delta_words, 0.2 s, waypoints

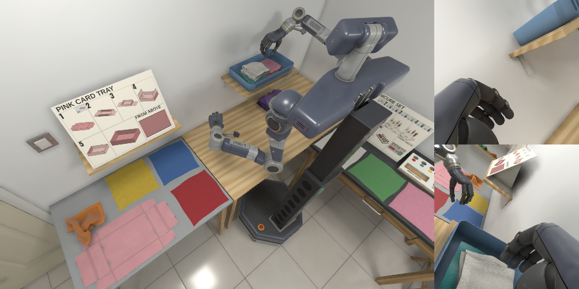R 315 721 1169, -23 97 -12, -85 -26 -45, 39, tips 15 20 124, 21 74 125, 4 74 125, -12 75 121, -28 76 110. L 38 945 832, 10 81 58, 10 57 -81, 35, tips 15 -22 124, 21 -72 125, 4 -72 125, -13 -73 122, -28 -75 109. Base. Camera 1225, 2 81 58, 100 -2 0

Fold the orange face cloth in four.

R right 0 tipaway 0 open 1t500500500i500500500m500500500r500500500l500500500 L right 0 tipaway 0 open 1t500500500i500500500m500501500r500501500l500501500 B485515503
